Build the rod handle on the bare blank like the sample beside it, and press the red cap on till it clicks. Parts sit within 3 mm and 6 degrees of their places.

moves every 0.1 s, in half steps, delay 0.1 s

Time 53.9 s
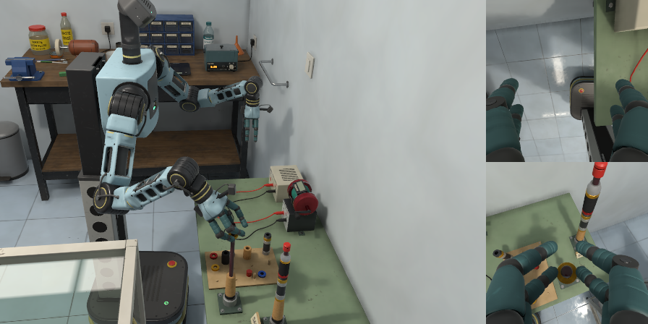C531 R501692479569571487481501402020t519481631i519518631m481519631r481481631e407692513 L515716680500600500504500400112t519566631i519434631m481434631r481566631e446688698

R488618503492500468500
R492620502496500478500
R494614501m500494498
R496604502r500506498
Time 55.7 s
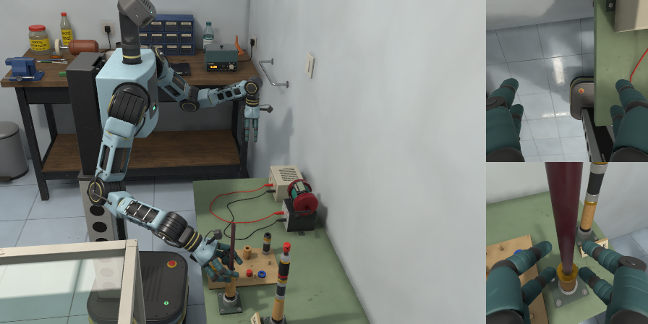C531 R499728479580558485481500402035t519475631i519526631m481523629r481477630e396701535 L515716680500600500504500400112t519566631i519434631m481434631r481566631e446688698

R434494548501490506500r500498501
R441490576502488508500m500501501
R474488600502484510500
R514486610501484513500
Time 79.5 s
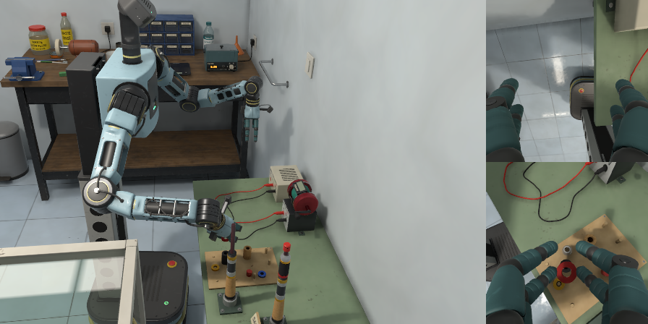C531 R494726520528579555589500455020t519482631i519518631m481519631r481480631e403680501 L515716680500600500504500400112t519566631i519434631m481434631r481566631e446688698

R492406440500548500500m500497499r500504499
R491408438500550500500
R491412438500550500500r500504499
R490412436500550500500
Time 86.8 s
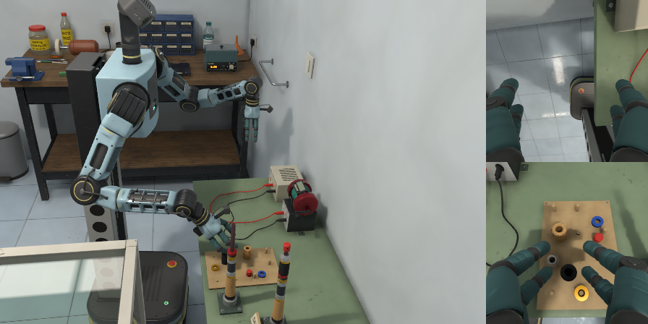C531 R496739523564577509515500401038t519473631i519527631m481527631r481473631e385694527 L515716680500600500504500400112t519566631i519434631m481434631r481566631e446688698

hold
R496522497
R498544496
R498558496
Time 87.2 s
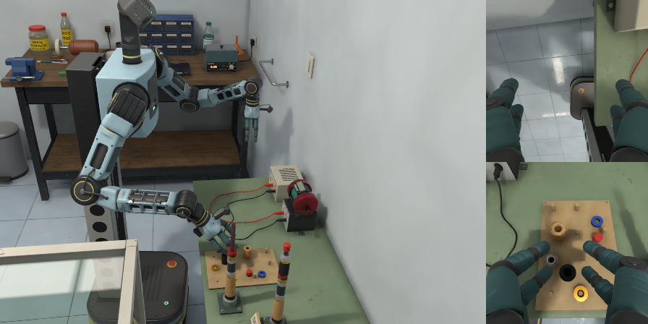C531 R496741522564577509515500401038t519473631i519527631m481527631r481473631e385694527 L515716680500600500504500400112t519566631i519434631m481434631r481566631e446688698

R499552498
R498534501
hold
hold
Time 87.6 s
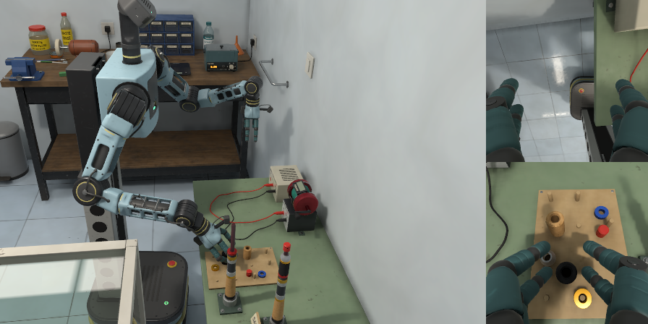C531 R496749522564577510515500401038t519473631i519527631m481527631r481473631e386695528 L516716680500600500504500400112t519566631i519434631m481434631r481566631e446688698

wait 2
Rt500505500i500495500m500495500r500505500
hold
R497498499500502500500t500505500i500495500m500495500r500505500
Rt500505500i500495500m500495500r500505500
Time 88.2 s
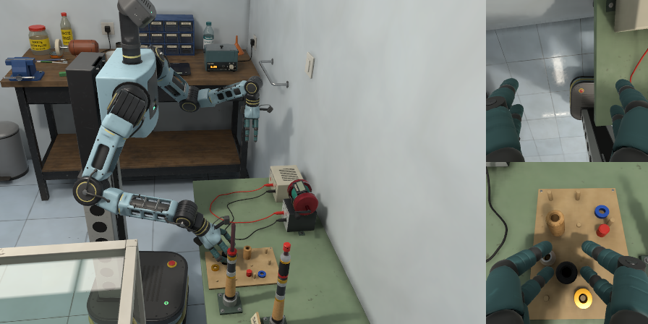C531 R496749522564577509515500401032t519476631i519524631m481524631r481476631e386695528 L515716680500600500504500400112t519566631i519434631m481434631r481566631e446688698

Rt500502499i500497499m500497499r500502499
R498500501500502500500t500506498i500491497m500491497r500509497
R498498501t500502499i500496499m500496499r500503499
R500496500t500506499i500490497m500490497r500510497
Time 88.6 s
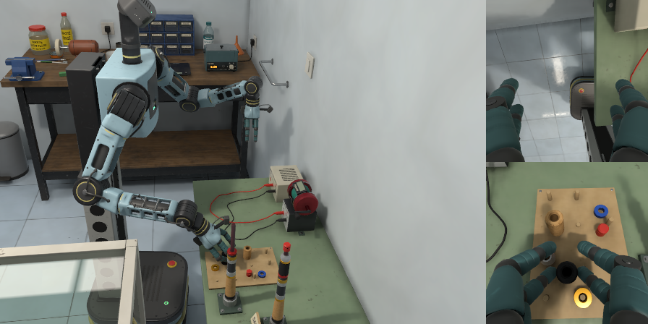C531 R496749522564577509514500401022t519481630i519519630m481520631r481480630e386695529 L515716680500600500504500400112t519566631i519434631m481434631r481566631e446688698

R500490500t500509497i500486495m500483494r500517494
R498482501t500510497i500485494m500481493r500519493
R498466501t500496502i500507503m500500501r500500501
R497448499
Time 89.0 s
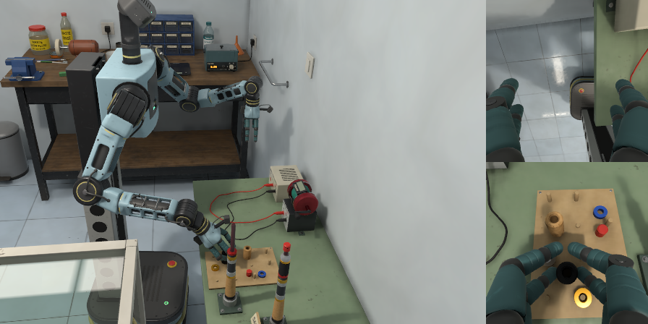C531 R496748522563577509513500401000t519490628i519506626m481518630r481482630e386696529 L515716680500600500504500400112t519566631i519434631m481434631r481566631e446688698

R498424490
R495406480m500499500e494482468
R493392466
R490386456t500499500r500502500
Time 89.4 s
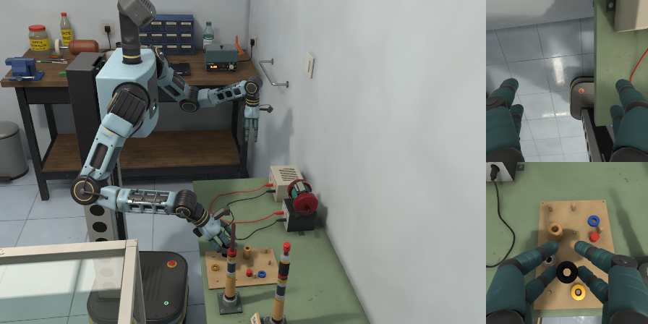C531 R496737520564577508513500401019t519482631i519517631m481520632r481480631e385694527 L515716680500600500504500400112t519566631i519434631m481434631r481566631e446688698

R491384447r500503500
R490384441500498500500m500498499
R490386436r500503500
R491386434m500497499
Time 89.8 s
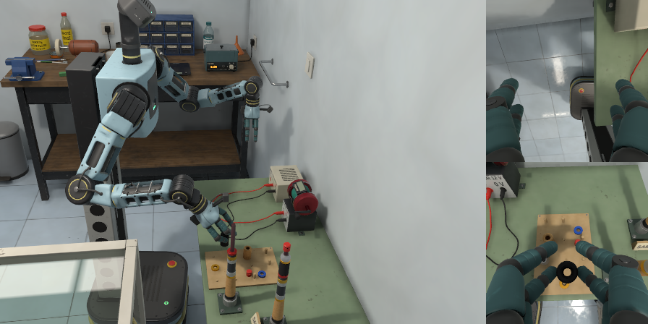C531 R495718512563577509513500401020t519481631i519518631m481520632r481480632e385690519 L515716680500600500504500400112t519566631i519434631m481434631r481566631e446688698

R490388432r500503499
R491390429e527470450
R491390429e531466448
R493392428m500496499r500503499
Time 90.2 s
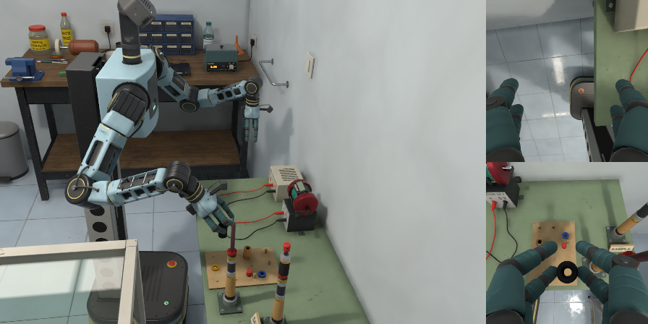C531 R493700501563577509514500401020t519481631i519518631m481520631r481481632e389686511 L515716680500600500504500400112t519566631i519434631m481434631r481566631e446688698

R493392428500498500500
R496396429r500504499
R498406435
R500418443499500498500m500495499
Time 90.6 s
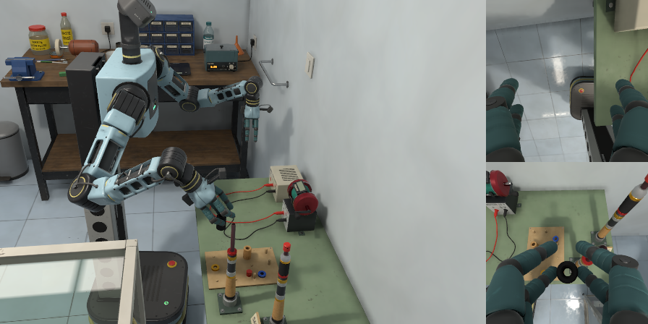C531 R492680487563577510515500401020t519481631i519518631m481520631r481481632e397678501 L515716680500600500504500400112t519566631i519434631m481434631r481566631e446688698

R502434453
R504450465r500504498
R503470479
R502484490m500495499
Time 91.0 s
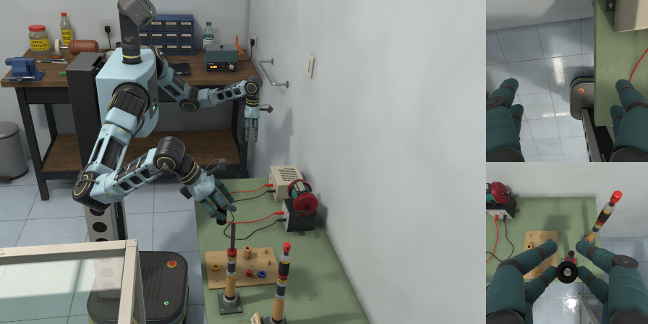C531 R493670480563577510516500401020t519481631i519518631m481519631r481481632e401674497 L515716680500600500504500400112t519566631i519434631m481434631r481566631e446688698

hold
hold
Rr500505499
hold
Rm500495498
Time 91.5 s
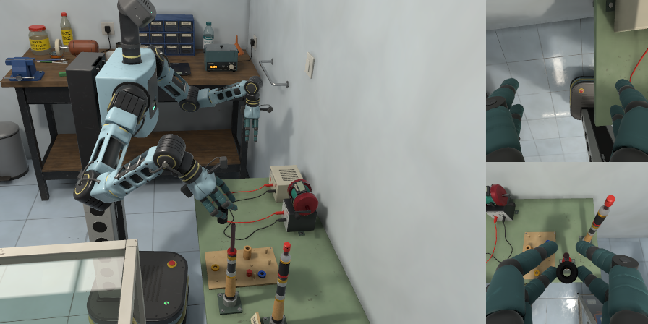C531 R493668478564577510515500401020t519481631i519518631m481519632r481481631e402672496 L515716680500600500504500400112t519566631i519434631m481434631r481566631e446688698

R497498504
Rm500494498
R498498505
hold
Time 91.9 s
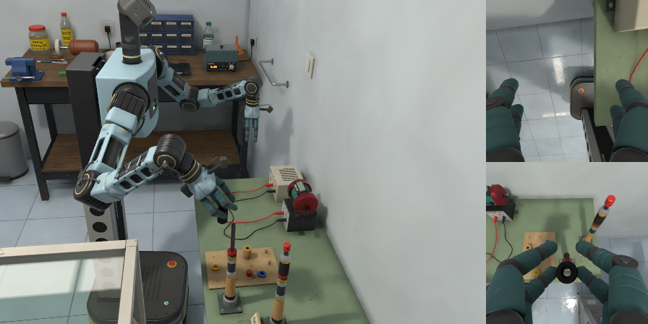C531 R493668478564577510515500401020t519481631i519518631m481519631r481481631e402673496 L515716680500600500504500400112t519566631i519434631m481434631r481566631e446688698

hold
Rr500506498
R496498502
hold
R506500504
R523502507
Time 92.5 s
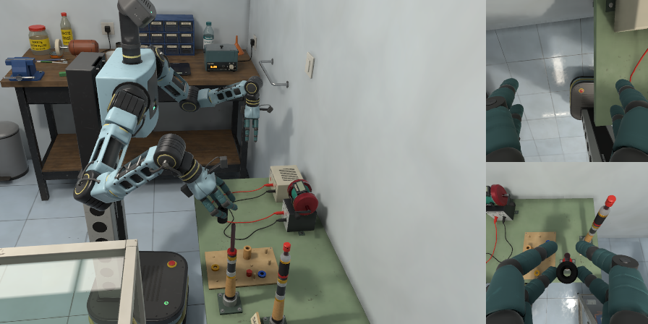C531 R493668479564577510515500401020t519481631i519518631m481519631r481481631e402673496 L515716680500600500504500400112t519566631i519434631m481434631r481566631e446688698

R536506507r500506499
R541510507
R532514507
R518518505m500494498r500507498e500494496
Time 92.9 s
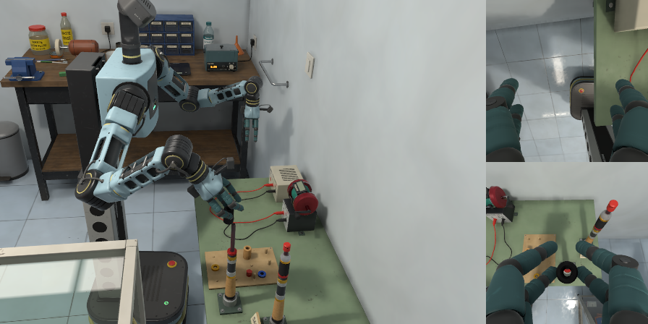C531 R498670479563577510515500401020t519481631i519518631m481519631r481481631e404671494 L516716680500600500504500400112t519566631i519434631m481434631r481566631e446688698

R504528505
R497542504
R496560502
R498580501
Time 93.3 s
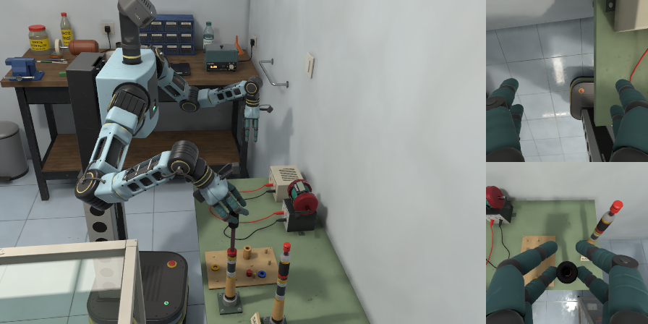C531 R501674480564577510515500401020t519481631i519518631m481519631r481481631e403671495 L515716680500600500504500400112t519566631i519434631m481434631r481566631e446688698

R498588501m500493498
R496586502
R496572502
R496556502r500507498
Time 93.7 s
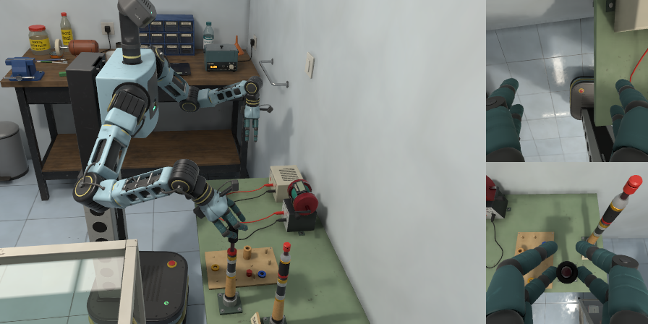C531 R501688480564576510515500401020t519481631i519518631m481519631r481481631e400676499 L516716680500600500504500400112t519566631i519434631m481434631r481566631e446688698

R496536502
R496518502
R496506502
hold
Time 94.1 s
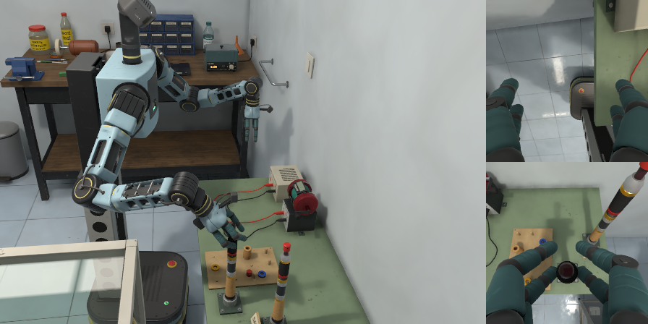C531 R501696480564576510515500401020t519481631i519518631m481519631r481481631e398679501 L516716680500600500504500400112t519566631i519434631m481434631r481566631e446688698

hold
Rt500492500i500508500m500502499r500498498
R498500501500502500500m500503499r500497498
Rm500504499r500496498
R494496501500502500500i500504500m500505500r500495500
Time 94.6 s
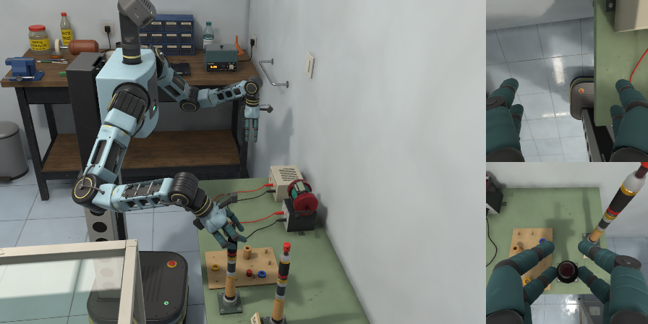C531 R501696480564577510515500401030t519476631i519523631m481521631r481480630e398679501 L515716680500600500504500400112t519566631i519434631m481434631r481566631e446688698

R469492499500502504500r500495501
R438490500498500510500m500504501e465496510
R407502513497500517500e444498522
R392520528497500521500e431502532
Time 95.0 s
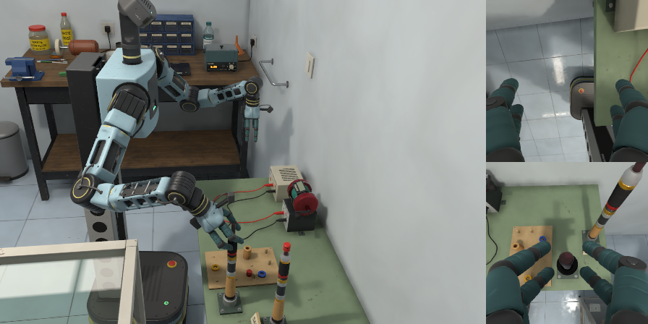C531 R497695479562578509514500401037t519473631i519526631m481525631r481475630e396679502 L516716680500600500504500400112t519566631i519434631m481434631r481566631e446688698

R407550552496500524500r500499501
R434576571497498526500
R468598583497498528500
R492606587497498528500
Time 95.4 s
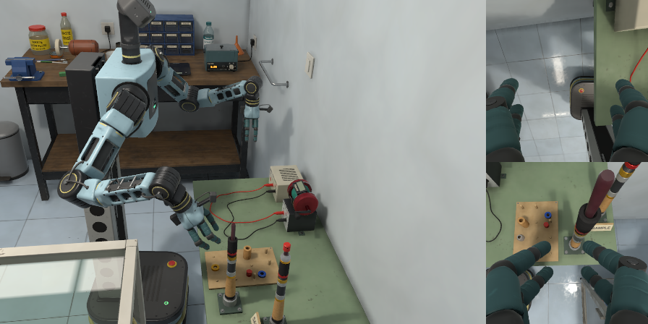C531 R482702486552585507514499401037t519473631i519526631m481526631r481474631e385680508 L515716680500600500504500400112t519566631i519434631m481434631r481566631e446688698

R512608587496498529500
R522608585497498528500
R529608581497498526500
R531608576497500526500e564512481
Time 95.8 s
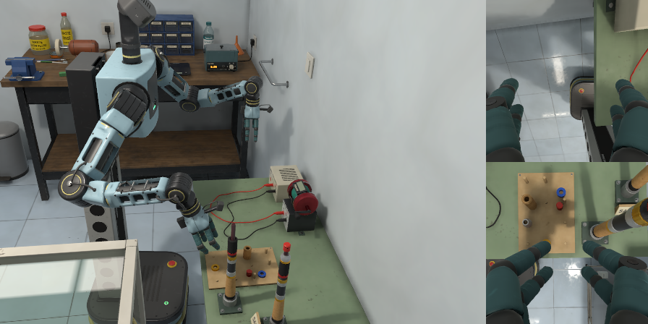C531 R482721500538592505515500401037t519473631i519526631m481526631r481473631e386681508 L516716680500600500504500400112t519566631i519434631m481434631r481566631e446688698

R531600567497500521500e567516487
R528590555497500517500
R520574539499500512500
R513558527500500509500
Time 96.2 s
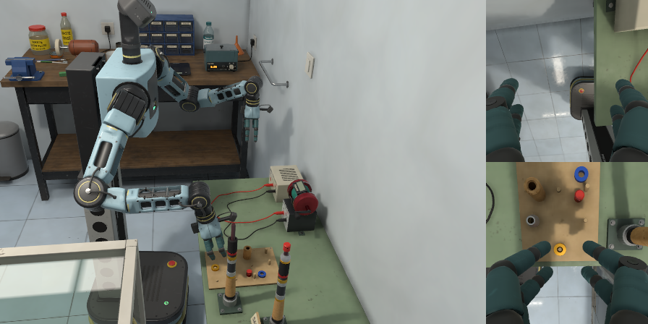C531 R487738512525597504515500401037t519473631i519526631m481526631r481473631e397684506 L516716680500600500504500400112t519566631i519434631m481434631r481566631e446688698

R507536514
hold
hold
R498500501
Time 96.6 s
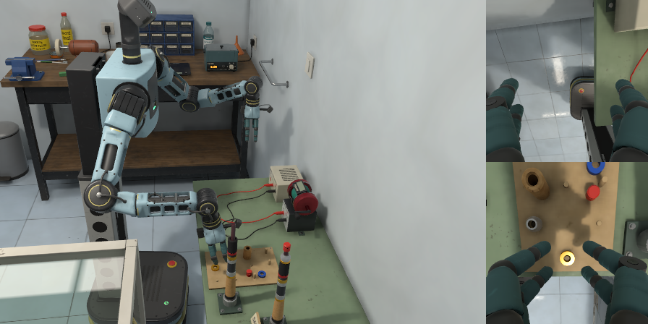C531 R489746515521598503515500401037t519473631i519526631m481526631r481473631e401686507 L515716680500600500504500400112t519566631i519434631m481434631r481566631e446688698

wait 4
R497498499
hold
hold
hold
R498504501t500505500i500495500m500495500r500506500
R498510501
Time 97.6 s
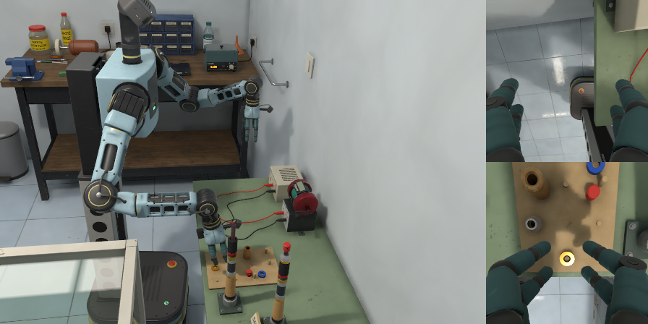C531 R489746515521598503515500401037t519473631i519526631m481526631r481473631e401686507 L515716680500600500504500400112t519566631i519434631m481434631r481566631e446688698

R498518501t500505500i500495500m500495500
R498522501t500505500i500495500m500495500r500506500
R498524501t500505500i500495500m500495500
R500524500t500503499i500494498m500494498r500506498
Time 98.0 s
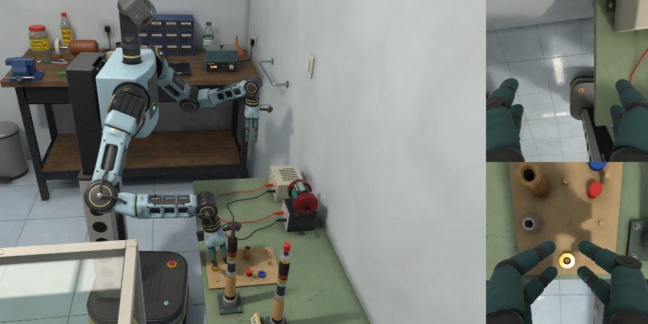C531 R489749515521598503515500401024t519480631i519521631m481520631r481480631e401687508 L515716680500600500504500400112t519566631i519434631m481434631r481566631e446688698

R498522501t500512496i500481493m500481493r500519493
R498520501t500504499i500493498m500493498r500508498
R498518501t500509497i500486495m500486495r500514494
R498516501t500495502i500509503m500509503r500491503
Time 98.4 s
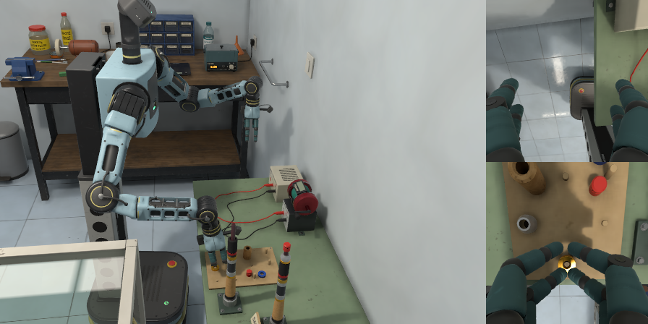C531 R489753515521598504515500401004t519488629i519508628m481508628r481493628e402688509 L515716680500600500504500400112t519566631i519434631m481434631r481566631e446688698

R498514501
R498512501i500511504
R498508501t500497501m500505502
Ri500502501
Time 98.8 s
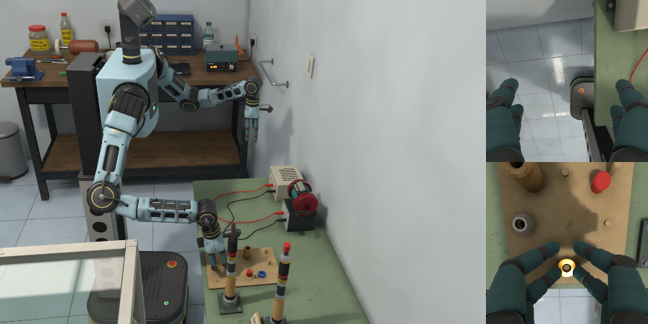C531 R489756515521598503515500401016t519484630i519516630m481516630r481485630e402689509 L515716680500600500504500400112t519566631i519434631m481434631r481566631e446688698

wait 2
Rt500504500i500496500m500495500r500504500
hold
Rt500504500i500495500m500495500
Rt500504500i500495500m500495500r500504500
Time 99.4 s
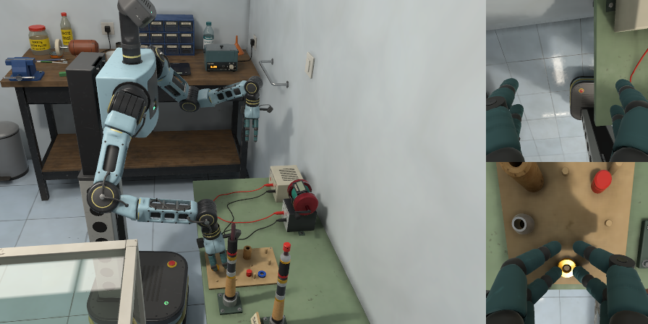C531 R489756515521598503515500401011t519486631i519514631m481514631r481486631e402689510 L515716680500600500504500400112t519566631i519434631m481434631r481566631e446688698

Rt500504500i500496500m500495500r500499500
Rt500504500i500495500m500495500r500499500
Rt500504500i500495500m500499500
Rt500504500i500495500m500501500
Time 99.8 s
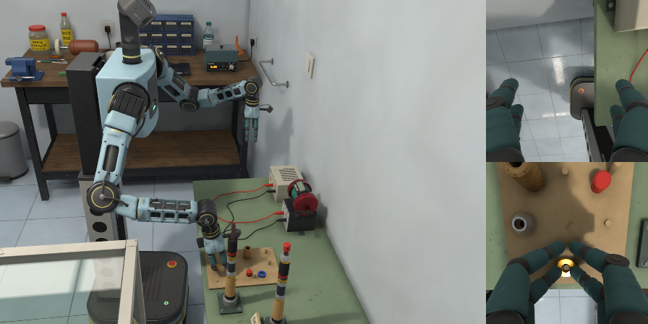C531 R489756515521598503515500401002t519491631i519509631m481511632r481485631e402689509 L515716680500600500504500400112t519566631i519434631m481434631r481566631e446688698

Rt500504500i500496500
R498502501500500500500t500502499i500496498m500493498r500506498
Rt500510494i500483490m500480491r500519492
R498500501t500505497i500490495m500487495r500511496
Rt500501500i500497499m500494498r500505499
R498498501i500498499r500505498
R498492501t500500499i500498499
